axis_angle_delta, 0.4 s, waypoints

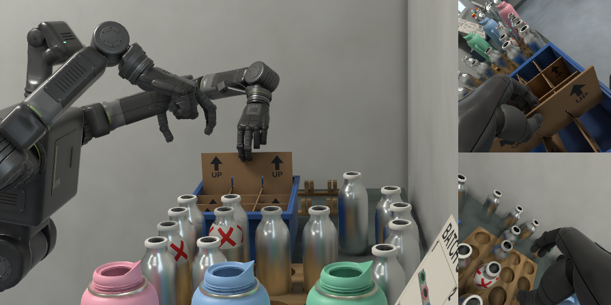R 499 -342 1125, 18 0 -98, 98 0 18, 63, tips 15 8 124, 24 86 126, 6 86 125, -10 40 66, -21 39 59. L 554 123 968, -6 -5 -100, 11 99 -6, 0, tips 17 -45 121, 22 -59 123, 4 -57 121, -9 -33 67, -20 -33 62. Base. Camera 778 -1748 1384, -14 97 -21, 99 13 -5

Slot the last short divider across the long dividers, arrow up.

right position: 0.0 0.0 0.0; gripper: 6.3; thumb: 0.0 0.0 0.0; index: 0.0 0.0 0.0; middle: 0.0 0.0 0.0; ring: 0.0 0.0 0.0; little: 0.0 0.0 0.1
left position: 0.1 0.1 -4.7; rotation: -0.68 0.17 -0.71 0.4; thumb: 0.1 -1.0 -0.4; index: 0.0 0.6 -0.2; middle: 0.1 0.4 -0.2; ring: -0.1 0.0 0.1; little: 0.0 0.0 0.0
base: 0.0 0.0 0.0
